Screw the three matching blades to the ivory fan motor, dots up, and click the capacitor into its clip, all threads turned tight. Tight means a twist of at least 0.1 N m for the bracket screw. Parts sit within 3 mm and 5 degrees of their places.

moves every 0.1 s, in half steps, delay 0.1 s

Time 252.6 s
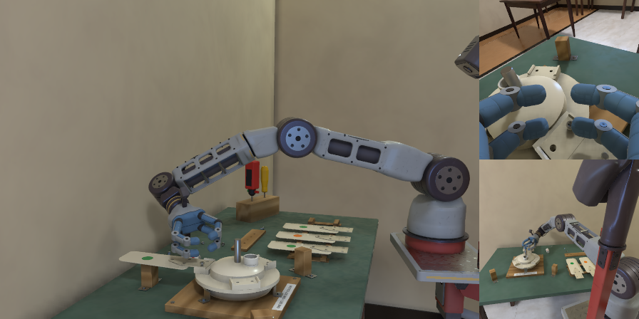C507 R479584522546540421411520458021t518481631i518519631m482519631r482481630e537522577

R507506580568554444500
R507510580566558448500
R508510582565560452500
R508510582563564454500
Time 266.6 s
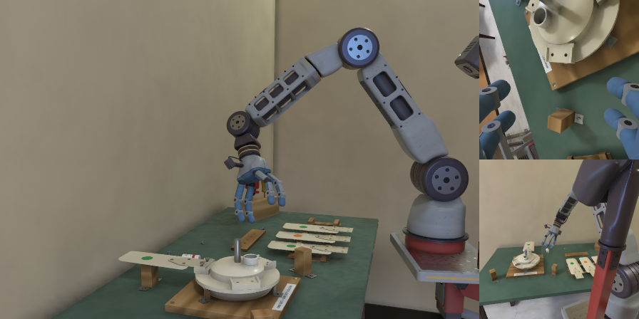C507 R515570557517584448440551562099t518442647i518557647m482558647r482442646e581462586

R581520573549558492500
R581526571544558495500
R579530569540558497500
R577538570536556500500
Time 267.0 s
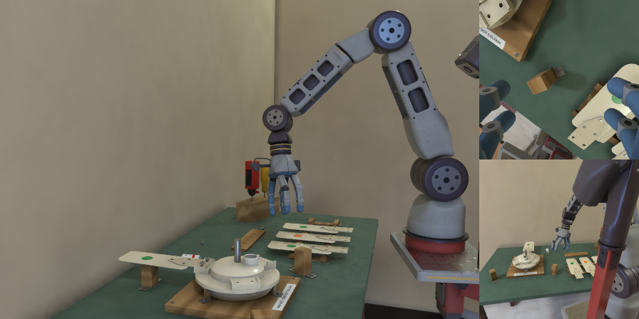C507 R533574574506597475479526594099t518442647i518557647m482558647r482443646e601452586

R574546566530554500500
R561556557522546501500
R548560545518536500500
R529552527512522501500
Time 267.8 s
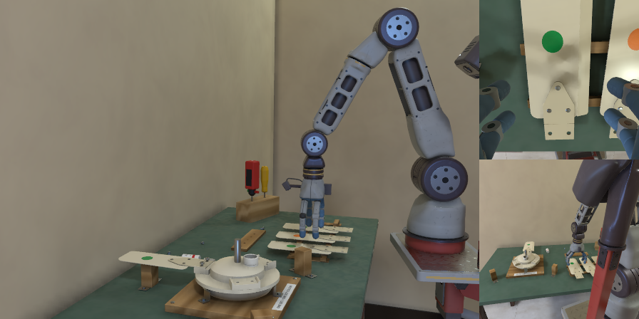C507 R552593592500600500528500596099t518442647i518557647m482558647r482443646e604451587

hold
R500514500
R498532498
R498548498
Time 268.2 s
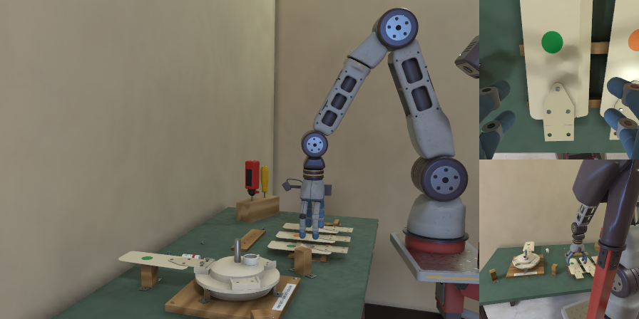C507 R552594592500600500528500596099t518442647i518557647m482558647r482443646e603451587

R498554500
R498548500
R498536500
R500526500
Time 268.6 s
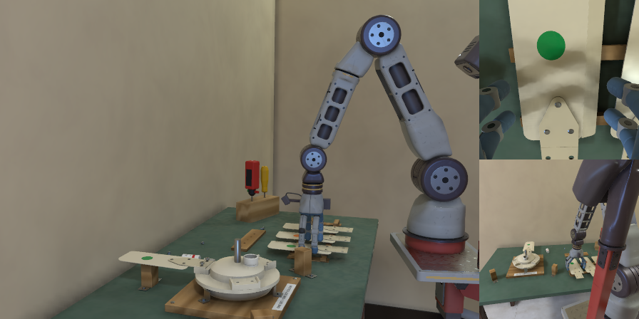C507 R552604592500600500528500596099t518442647i518557647m482558647r482443646e592456588

R500518500
R500508500
hold
R500500500
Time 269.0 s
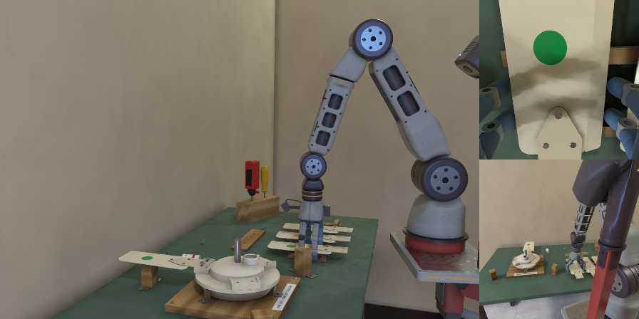C507 R552608592500600500528500596099t518442647i518557647m482557647r482443646e588458588

hold
Rt500506501i500494501m500493501r500507501
Rt500510502i500493501
Rt500509501i500493501m500493501r500507501
Rt500506500i500493500m500493500r500507500
Rt500504499i500493500m500493500r500507500
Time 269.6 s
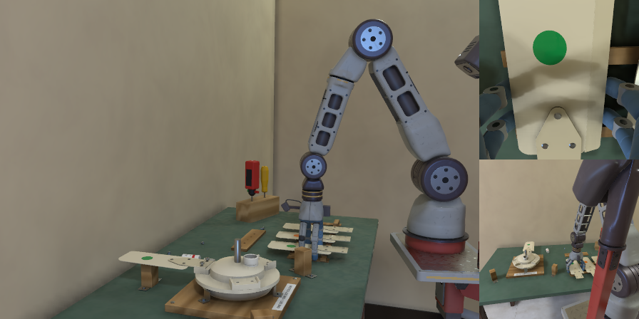C507 R552608592500600500528500596085t518450648i518552648m482552647r482449647e588458588

Rt500506500r500507500
Rt500509500i500493500r500507500
Rt500510500
Rt500510500r500505500
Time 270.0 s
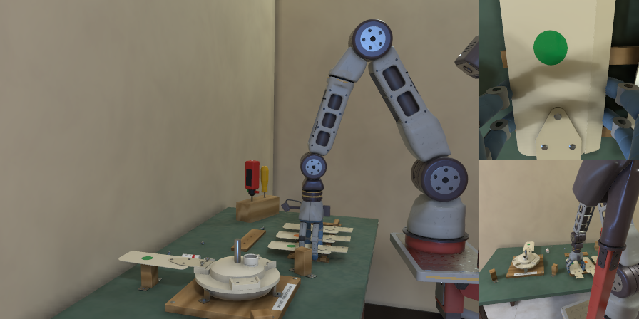C507 R552608592500600500528500596083t518451648i518550647m482551647r482452647e588458588

Rt500510500
hold
hold
R500494500
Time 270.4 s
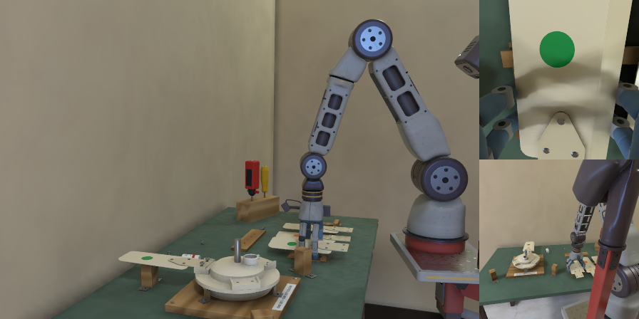C507 R552608592500600500528500596076t519456648i518549647m482548647r482456647e588458588

R500486500
R500468500
R500454500
R500450500
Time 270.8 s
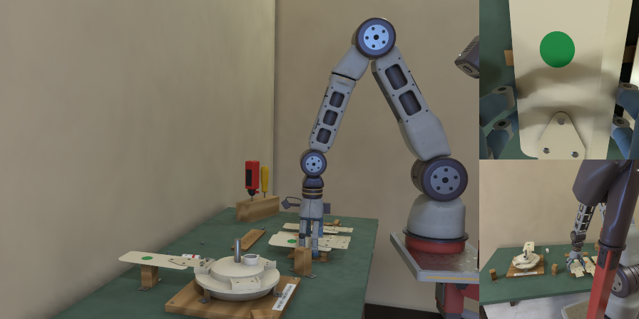C507 R552605592500600500528500596076t519456648i518549647m482548647r482456647e591456588

R500460500
R500478500
hold
hold
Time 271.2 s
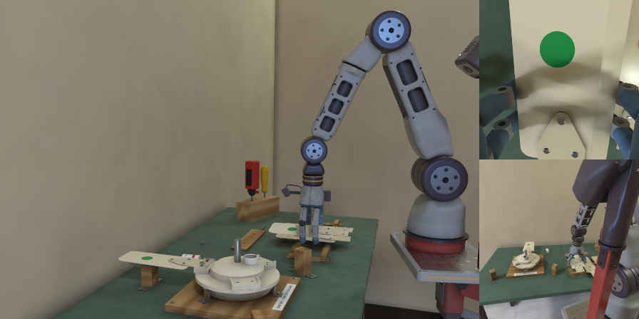C507 R552597592500600500528500596076t519456648i518549647m482548647r482456647e600453587

hold
hold
R500496496500488500500
R497492490500472500500
R492486483498450500500
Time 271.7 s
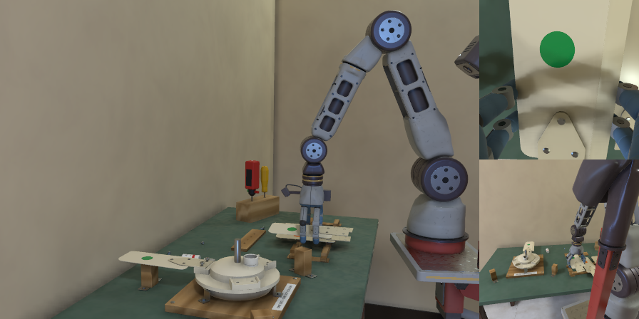C507 R552597592500600500522500598076t519456648i518549647m482548647r482456647e600453587

R489482477498432500500
R489480475496420500500
R489482473496412498500
R487484471498410498500
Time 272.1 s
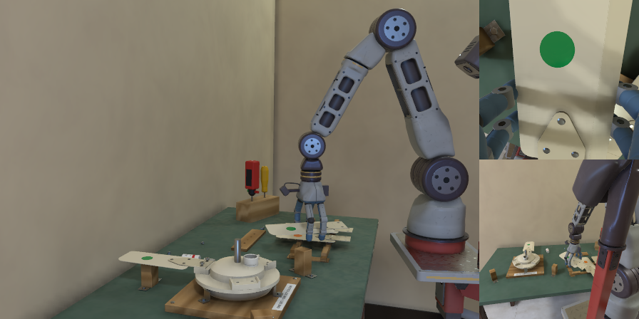C507 R549593587500600498471502596076t519456648i518549647m482548647r482456647e602452586

R488484469498410498500
R489484471496410498500
R489488471496410498500
R487490471498410496500
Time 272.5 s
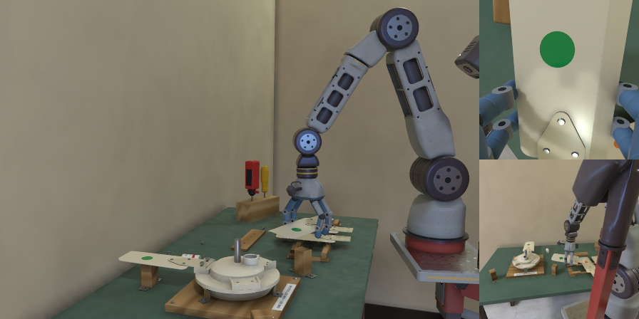C507 R547590581503600497417504556076t519456648i518549647m482548647r482456647e602452583

R487490471500412496500
R487490471500412496500
R489492471500410496500
R489494471500410498500
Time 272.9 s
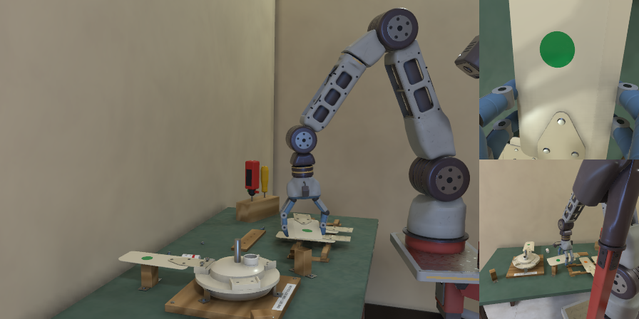C507 R544588574507600500400507493076t519456648i518549647m482548647r482456647e601452580

R488494469500412498500
R486494469500412496500
R486494469502410496500
R489496471502410498500
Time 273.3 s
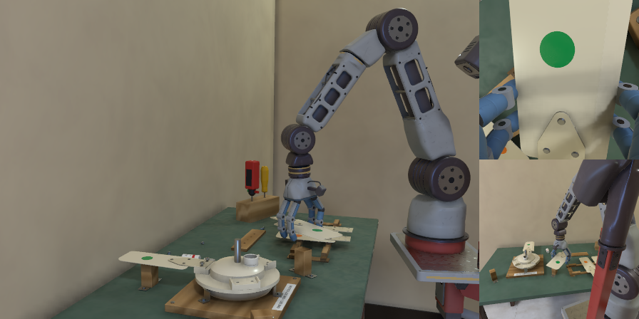C507 R542587568508600505426509433076t519456648i518549647m482548647r482456647e599453577

R489496471502410498500
R491498471502412498500
R490500469502412500500
R488502469502410500500
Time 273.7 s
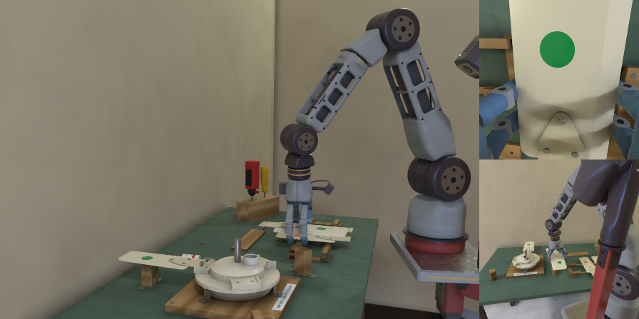C507 R539586562504599510483511402076t519456648i518549647m482548647r482456647e598454573

R489504471502410500500
R491506473502414502500
R491510473502420502500
R491522479502436500500
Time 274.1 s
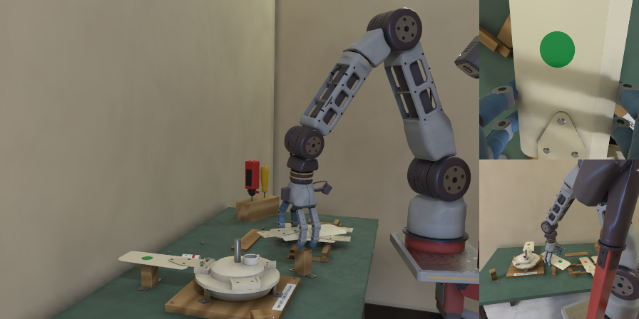C507 R537588556495599512546513412076t519456648i518549647m482548647r482456647e599454569

R494530487502456500500
R499528492500478500500
R500522498500492502500
hold
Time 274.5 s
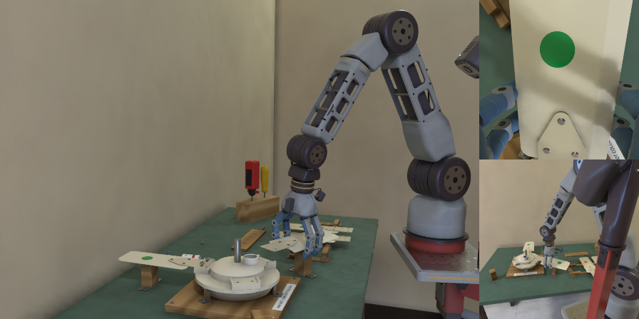C507 R536593553492599511569513429076t519456648i518549647m482548647r482456647e595456567

R500504500
hold
hold
R493500495
R486504487
